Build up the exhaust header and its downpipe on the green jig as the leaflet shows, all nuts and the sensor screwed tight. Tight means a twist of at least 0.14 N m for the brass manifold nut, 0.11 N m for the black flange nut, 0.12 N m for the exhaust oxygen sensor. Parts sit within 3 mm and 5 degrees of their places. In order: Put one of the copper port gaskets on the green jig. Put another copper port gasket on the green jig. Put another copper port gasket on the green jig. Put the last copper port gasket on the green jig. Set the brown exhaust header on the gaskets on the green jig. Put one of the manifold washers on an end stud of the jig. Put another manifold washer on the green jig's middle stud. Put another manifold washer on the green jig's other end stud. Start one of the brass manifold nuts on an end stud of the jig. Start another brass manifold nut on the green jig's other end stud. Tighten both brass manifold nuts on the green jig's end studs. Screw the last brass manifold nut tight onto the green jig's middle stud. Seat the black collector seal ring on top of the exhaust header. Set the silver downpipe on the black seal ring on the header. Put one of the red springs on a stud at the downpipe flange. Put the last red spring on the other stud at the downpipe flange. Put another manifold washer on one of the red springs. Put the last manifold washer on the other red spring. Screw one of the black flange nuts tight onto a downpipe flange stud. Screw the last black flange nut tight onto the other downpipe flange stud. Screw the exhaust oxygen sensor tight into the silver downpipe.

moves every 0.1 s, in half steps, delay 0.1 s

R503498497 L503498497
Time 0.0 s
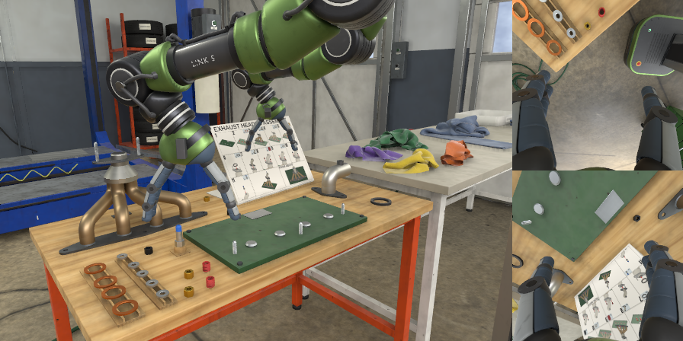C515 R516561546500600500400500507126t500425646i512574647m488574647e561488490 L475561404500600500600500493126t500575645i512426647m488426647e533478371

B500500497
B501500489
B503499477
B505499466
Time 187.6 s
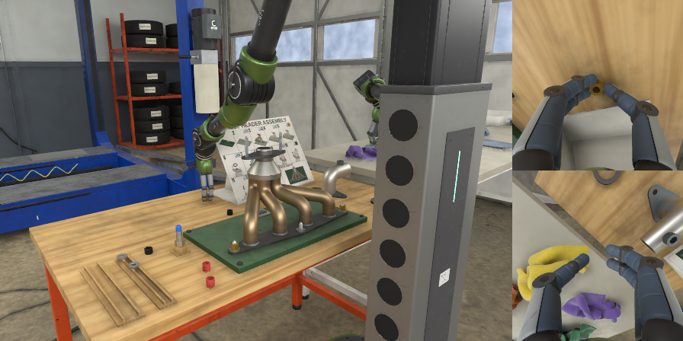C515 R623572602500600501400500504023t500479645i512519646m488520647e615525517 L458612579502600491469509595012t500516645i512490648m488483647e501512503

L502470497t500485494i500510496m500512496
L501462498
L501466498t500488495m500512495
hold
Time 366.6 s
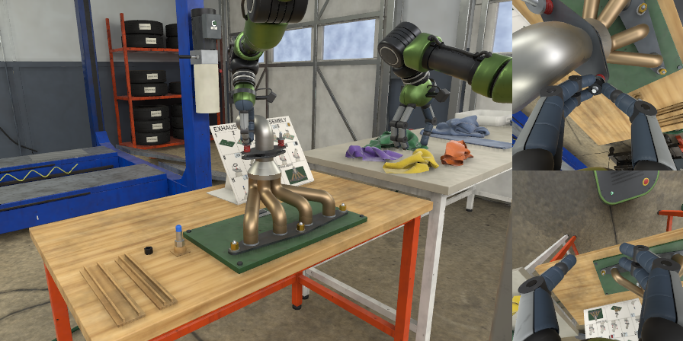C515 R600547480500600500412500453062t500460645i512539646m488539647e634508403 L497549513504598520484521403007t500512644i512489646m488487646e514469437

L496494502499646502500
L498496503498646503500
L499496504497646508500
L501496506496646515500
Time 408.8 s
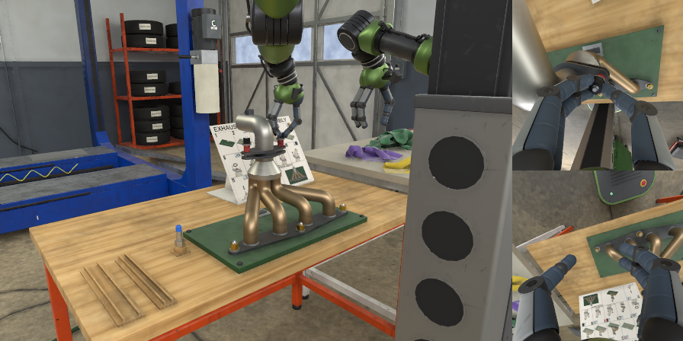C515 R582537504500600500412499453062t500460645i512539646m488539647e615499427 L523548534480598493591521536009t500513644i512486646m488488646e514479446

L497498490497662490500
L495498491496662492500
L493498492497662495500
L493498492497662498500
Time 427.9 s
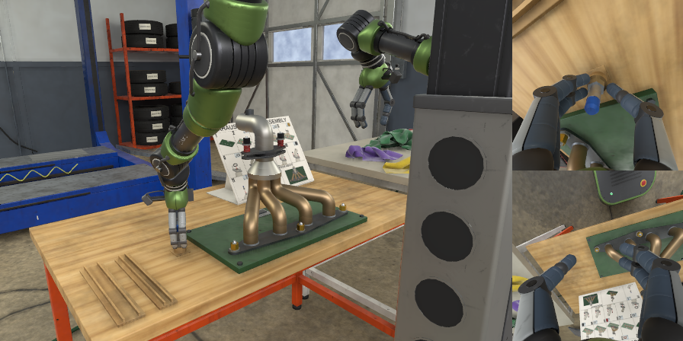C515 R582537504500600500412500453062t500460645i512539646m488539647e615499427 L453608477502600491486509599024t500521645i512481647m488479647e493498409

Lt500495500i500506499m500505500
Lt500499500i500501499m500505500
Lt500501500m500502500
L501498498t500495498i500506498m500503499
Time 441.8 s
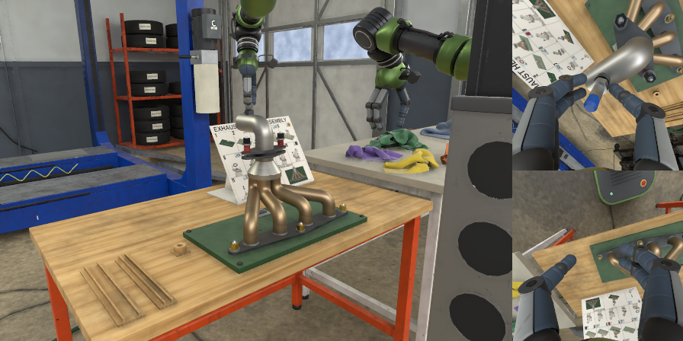C515 R589537495500600500412500453062t500460645i512539646m488539647e623499418 L499526538499597524505524403031t500525646i512477647m488477646e509452457

L502498494495342496500
L502498494493340492500
L501498496491340485500
L500498497492340478500
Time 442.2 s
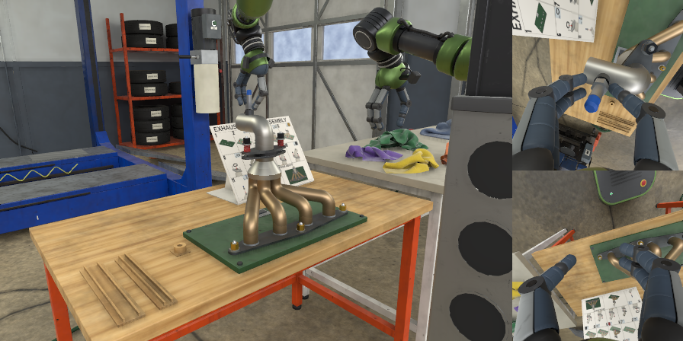C515 R589537495500600500412499453062t500460645i512539646m488539647e623499418 L499526538484597516569523431031t500525646i512477647m488477646e508452456

L500500497494340475500
L500502497499342479500
L501502498501344488500
L501502498502354494500
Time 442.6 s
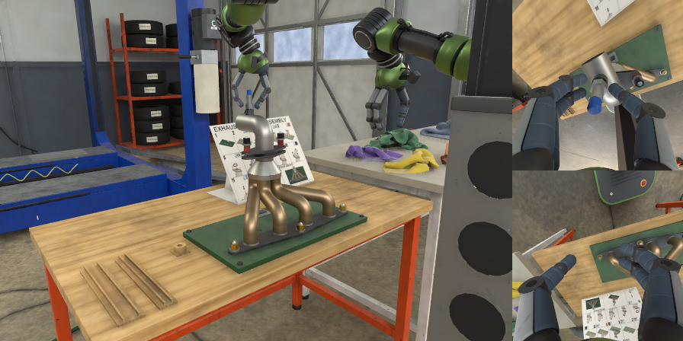C515 R589537495500600500412500453062t500460645i512539646m488539647e623499418 L499526538488599498598512517031t500525646i512477647m488477646e504458452

L501502498502372497500
L502502497502412497500
hold
L501500498503480500500
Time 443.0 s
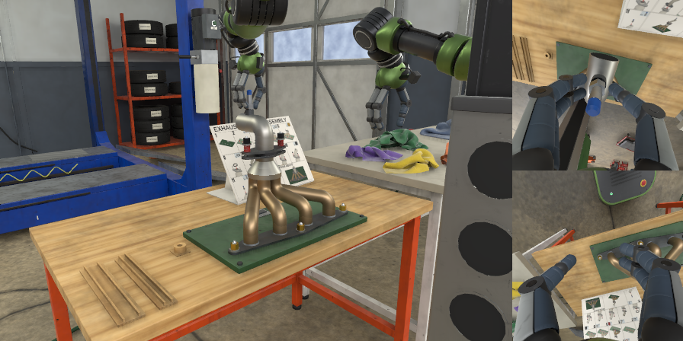C515 R590537495500600500412500453062t500460645i512539646m488539647e623499418 L499527538494600492568510573031t500525646i512477647m488477646e506469445

L500498497
hold
hold
hold
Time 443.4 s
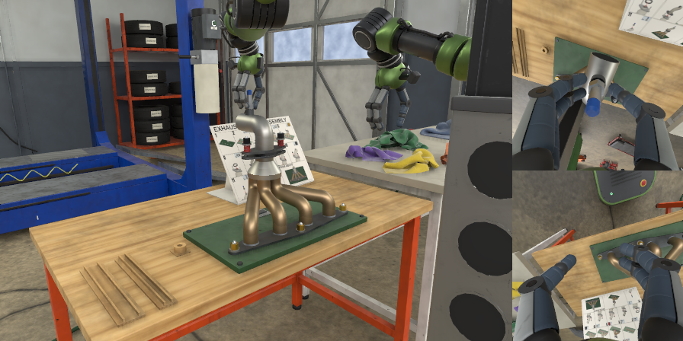C515 R589537495500600500412500453062t500460645i512539646m488539647e623499418 L499527538494600493564509576031t500525646i512477647m488477646e507471443

hold
hold
L501498498t500494500i500505500m500504501
L502498497499502502500
Lt500494500i500505500m500504500
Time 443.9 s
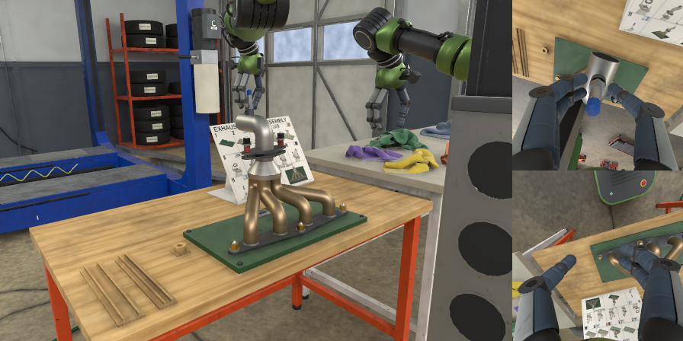C515 R589537495500600500412500453062t500460645i512539646m488539647e623499418 L499527538494600493564509576030t500524646i512477647m488477646e507471443

L502498497499500502500t500494500i500505500m500506500
Lt500494500i500505500m500506500
Lt500494500i500505500m500505500
Lt500496498i500502499m500503499
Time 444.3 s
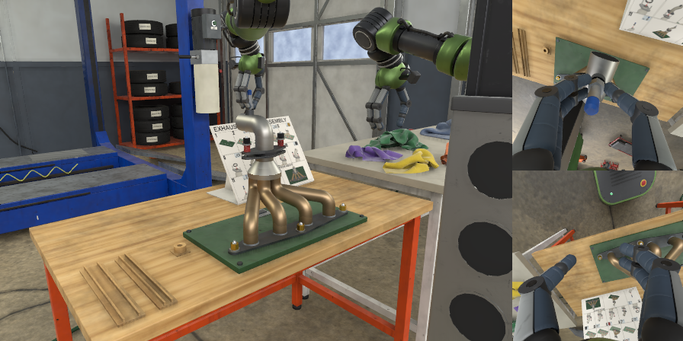C515 R589537495500600500412500453062t500460645i512539646m488539647e623499418 L500527538493599492564510576017t500516646i512483647m488483648e507471443

L501500496501506498500t500491495i500507497m500507496
L501500496500532500500t500485493i500511495m500512495
L499498494500568500500t500484493i500512495m500513495
L499498494500606500500i500511496
L499496494500632500500
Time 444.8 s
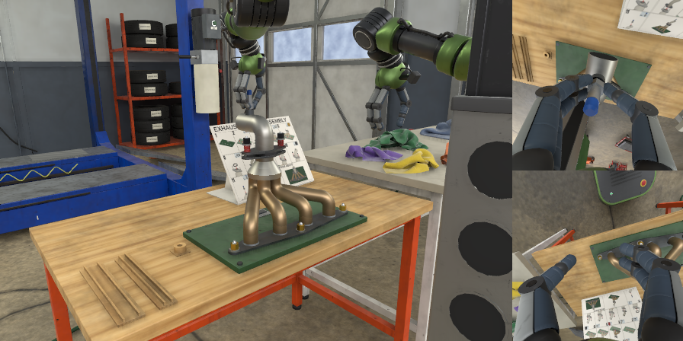C515 R589537495500600500412500453062t500460645i512539646m488539647e623499418 L500527538492599493573511567014t500515645i512485646m488483646e506470444

L501496493498648506500t500486494
L501494493499654512500
L501494493502658520500
L499492492505660519500
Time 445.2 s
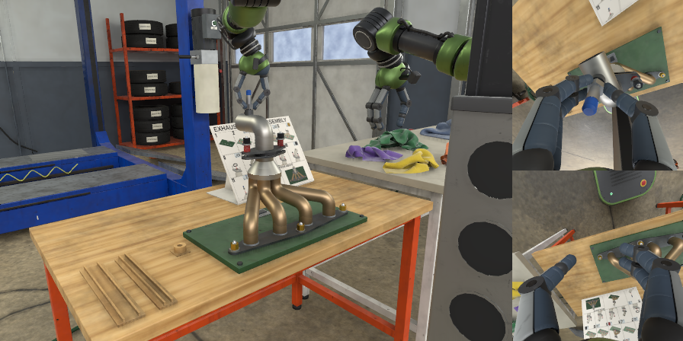C515 R589537495500600500412500453062t500460645i512539646m488539647e623499418 L500527538486599501599514501013t500515645i512485646m488483646e505458453

L497492490508660516500
L496492492505660509500
L495492493503658505500
L495492496502658504500
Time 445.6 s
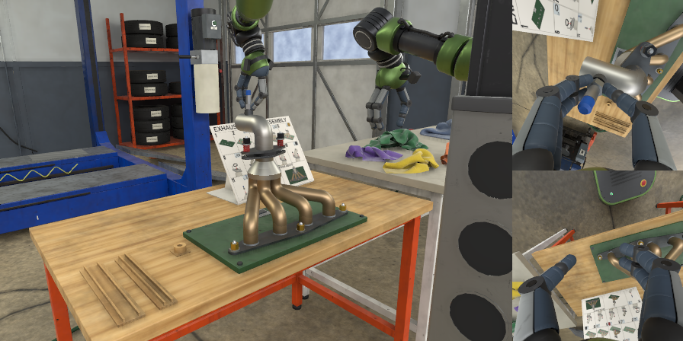C515 R590537495500600500412500453062t500460645i512539646m488539647e623499418 L499527537485597518565523427013t500514644i512485646m488483647e508453456

L494492498502658501500
L496492499500660503500
L494492501498660503500m500514495
L496494502494660508500
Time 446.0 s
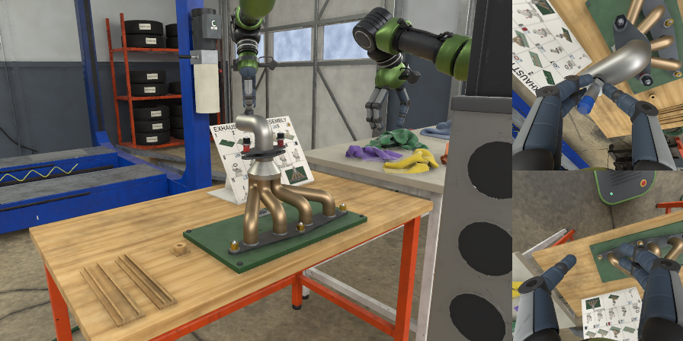C515 R589537495500600500412500453062t500460645i512539646m488539647e623499418 L499527537504597523489524403013t500514644i512485646m488483647e509452457

L496494502489660514500
L498496503488660521500
L499496502491660521500
L499498502496660518500
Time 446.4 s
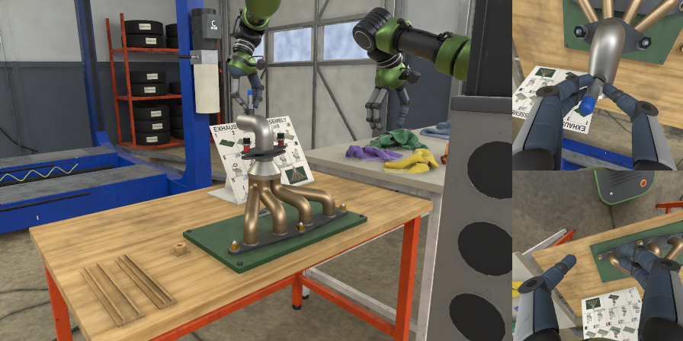C515 R589537495500600500412500453062t500460645i512539646m488539647e623499418 L499527537515598510419518444013t500514644i512485646m488483647e512452457

L499498502501660511500
L497498500502660507500
L498498499505660504500
L498498499505658504500
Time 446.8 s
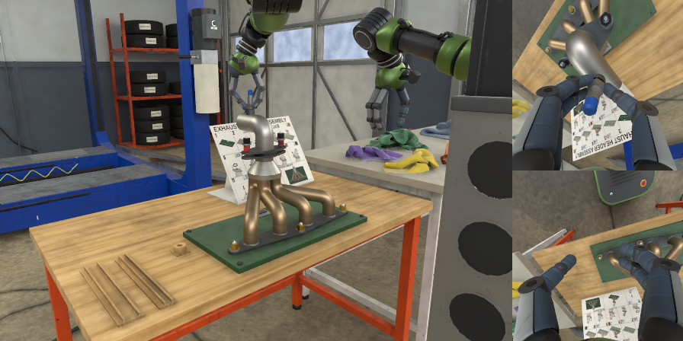C515 R589537495500600500412499453062t500460645i512539646m488539647e623499418 L499527538512599496404512523013t500515645i512486646m488484647e515465449

L500498500506646502500
L500498500506628502500
L500498500504590501500
hold
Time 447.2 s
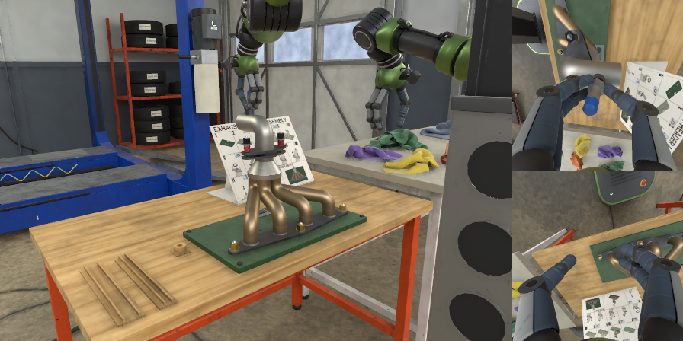C515 R589537495500600500412499453062t500460645i512539646m488539647e623499418 L499527538505599490449512585013t500515645i512486646m488484647e513473442

hold
hold
L500498497503502500500
hold
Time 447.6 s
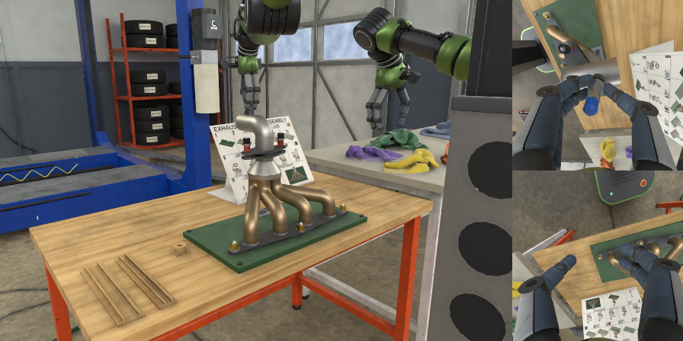C515 R589537495500600500412499453062t500460645i512539646m488539647e623499418 L499527538503599490469511594013t500515645i512486646m488484647e512474441

hold
Lt500489496i500507498m500510496
L500496497t500496499i500502499m500504499
L500496497500502500500t500501500i500499500m500499500
Lt500502500i500498500m500498500
Lt500503500i500497500m500497500
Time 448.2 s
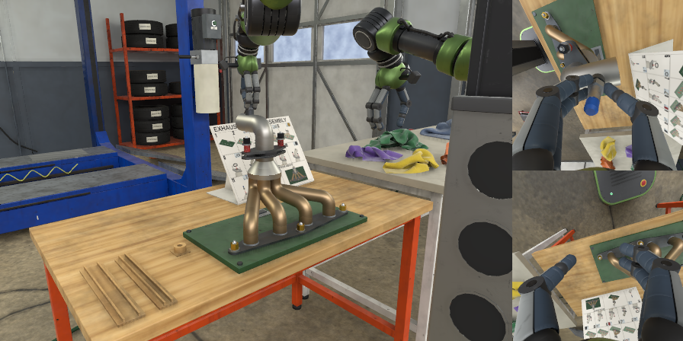C515 R589537495500600500412500453062t500460645i512539646m488539647e623499418 L499527538503599490469510595015t500516645i512485646m488483647e512475441

L500496497501494498500t500504500i500496500m500496500
L500494497500466500500t500506500i500492501m500494500
L498494496500432500500m500496500
L499494494500394500500t500504500i500496501
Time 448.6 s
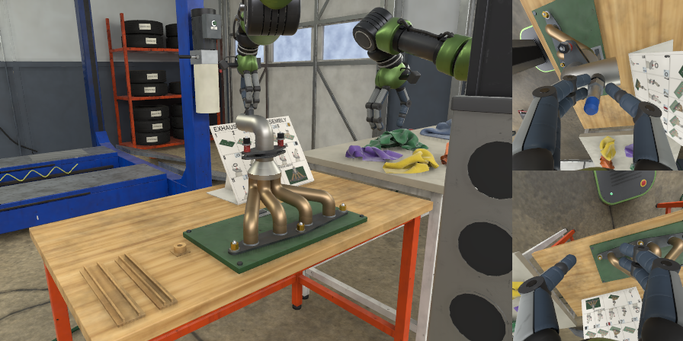C515 R589537495500600500412500453062t500460645i512539646m488539647e623499418 L499527538504599490466510594024t500521645i512481646m488478647e512474441

L499496494500366500500i500499500
L498496496502350501500
L498498496500344503500
L498496496499342502500
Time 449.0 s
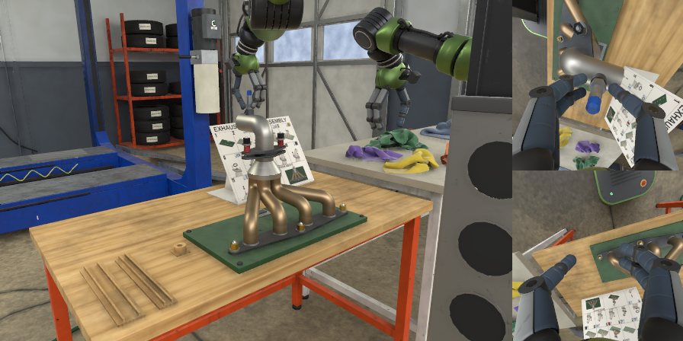C515 R589537495500600500412500453062t500460645i512539646m488539647e623499418 L499527537510599494418512556031t500525645i512477647m488476647e514471445

L497496495500342497500
L497494495503340490500
L496494492507340485500
L497494490511340483500
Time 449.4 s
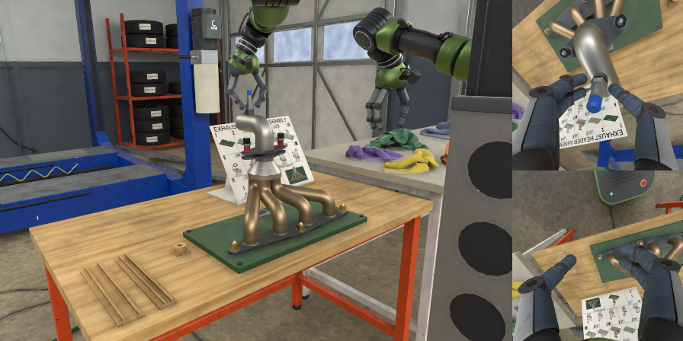C515 R589537495500600500412500453062t500460645i512539646m488539647e623499418 L499527538513599502402513487031t500525645i512477647m488476647e514458454

L500494490511342486500
L502496491509342492500
L502496491504342495500
L503496492501342498500
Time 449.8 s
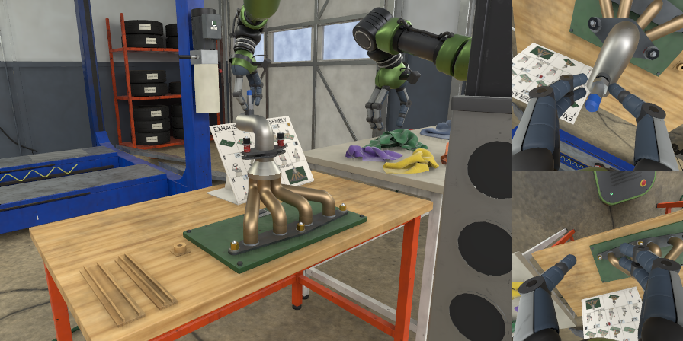C515 R589537495500600500412500453062t500460645i512539646m488539647e623499418 L499526538512597519446523419031t500525645i512477647m488476647e511453456

L502496494498342499500
L502498494498340499500
L501498496497340498500
L501498496493340492500
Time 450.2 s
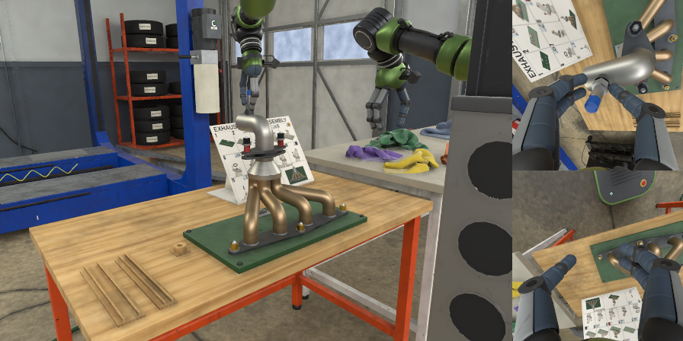C515 R590537495500600500412499453062t500460645i512539646m488539647e623499418 L499526538491597523534525409031t500525645i512477647m488476647e509452456

L501498496491340485500
L502500497492340478500
L502500497494342475500
L501502498499342479500
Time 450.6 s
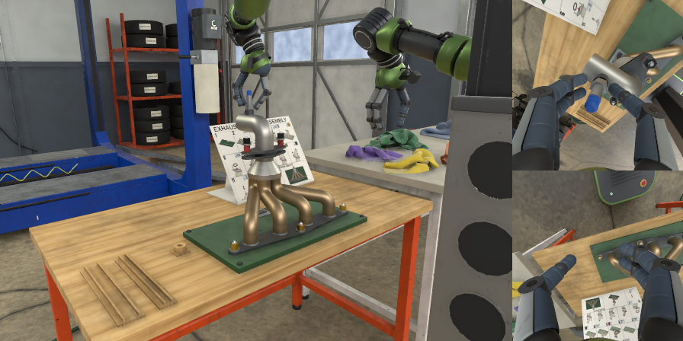C515 R589537495500600500412500453062t500460645i512539646m488539647e623499418 L499526538482598507592519466031t500525645i512477647m488476647e506453455

L500502497503344487500
L501502496502354494500
L502502497502372497500
L504500498502412497500
